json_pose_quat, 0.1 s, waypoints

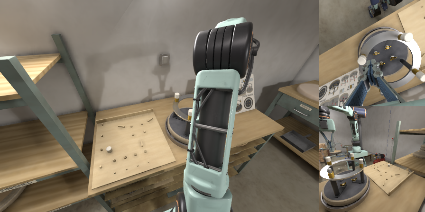R 433 -350 321, 2 0 -100, 22 98 0, 0. Base. Camera 3 107 681, 75 -25 -61, -31 -95 0
{"arm": {"position": [0.433, -0.350, 0.321], "rotation": [0.009, 0.111, 0.994, -0.001], "gripper": 0.000}, "base": [0.000, 0.000, 0.000]}

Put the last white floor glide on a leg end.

{"arm": {"position": [0.447, -0.239, 0.321], "rotation": [0.000, 0.111, 0.994, 0.002], "gripper": 0.044}, "base": [0.000, 0.000, -0.001]}
